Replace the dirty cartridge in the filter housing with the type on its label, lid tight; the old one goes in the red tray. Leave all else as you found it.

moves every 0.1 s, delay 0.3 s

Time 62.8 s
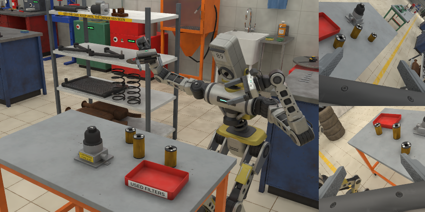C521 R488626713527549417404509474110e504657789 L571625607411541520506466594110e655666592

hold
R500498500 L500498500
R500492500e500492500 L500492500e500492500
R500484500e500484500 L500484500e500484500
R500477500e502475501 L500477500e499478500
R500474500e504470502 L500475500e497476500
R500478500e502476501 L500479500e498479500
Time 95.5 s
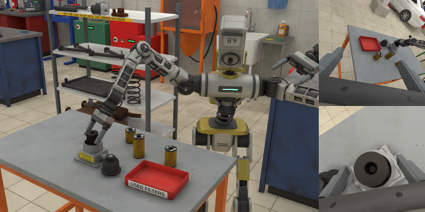C521 R421678600452580465442500581095e475593672 L623599584416541463449466579110e699639622

R500501500500500500460
R500501500500500500460
R500500500500500500460
R500500500500500500460
R501499500500500500490
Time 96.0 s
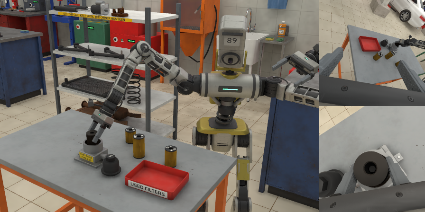C521 R421679600452580465441500581055e475592671 L623599584416541463449466579110e699639622

R501489500500500500490
R501477500500500500490
R500462499
R501453499
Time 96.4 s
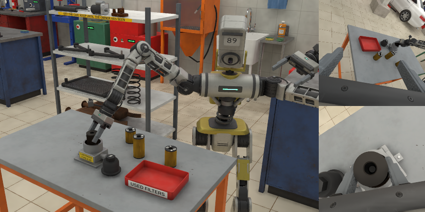C521 R421679600452580465442500581052e475592672 L622599584417541463449466579110e699639622

R504441498499497502500
R507435496499493502500
R519450490500492500500
R530484480501492499500e503498499
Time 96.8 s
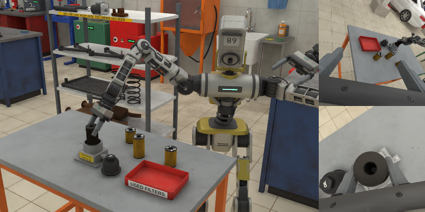C521 R421666600453581466441500581052e477589679 L622598584417541463449466579110e699639622

R540507471501490500500e499502491
R548519468500489500500e497504486
R552524468500489499500e496506481
R552526467500489499500e499505475
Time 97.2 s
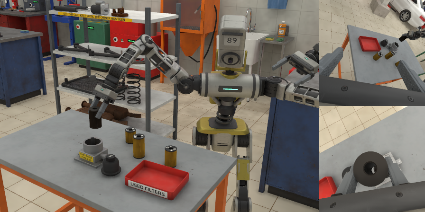C521 R431649594456580460432500573052e479588681 L623599584416541463449466579110e699639622

R551526467500489500500e497508473
R551525467499489500500e499508469
R551525467499489499500e499511467
R552525467500489499500e499516466
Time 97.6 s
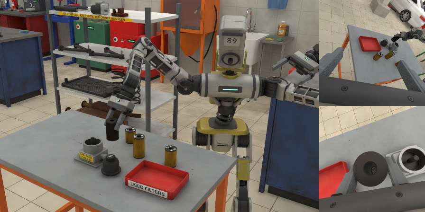C521 R450658581463581454422500563052e478589674 L623599584417541463449466579110e699639622

R550528469500489500500e501518464
R546532471500489500500e503520463
R536537477500490499500e501523468
R524540485499491499500e497527476
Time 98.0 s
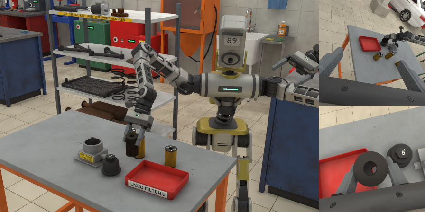C521 R472668567470581449413500550052e478594660 L623599584417541463449466579110e699639622

R511534492499494500500e496521485
R503523497500497500500
R500511500500499500500
hold
